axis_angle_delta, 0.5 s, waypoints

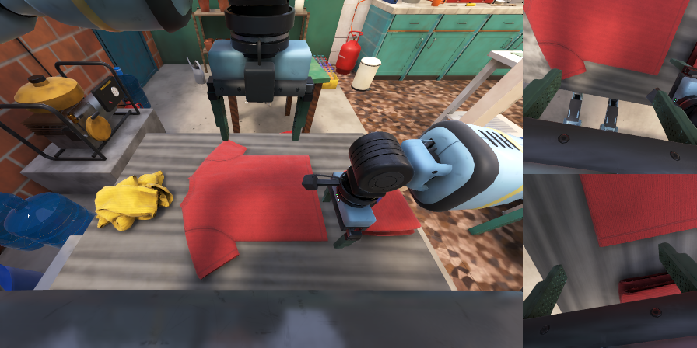R 370 -175 99, -1 0 -100, 100 1 -1, 108. L 430 2 319, 0 0 -100, -1 -100 0, 107. Base. Head 0 52. Camera 196 0 505, 61 0 -79, 0 -100 0

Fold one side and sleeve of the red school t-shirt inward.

right position: -0.1 0.0 -1.7; rotation: -0.12 0.51 -0.85 0.1; gripper: 8.1
left position: -5.2 4.8 -6.1; rotation: 0.00 -0.01 -1.00 18.7; gripper: 8.1
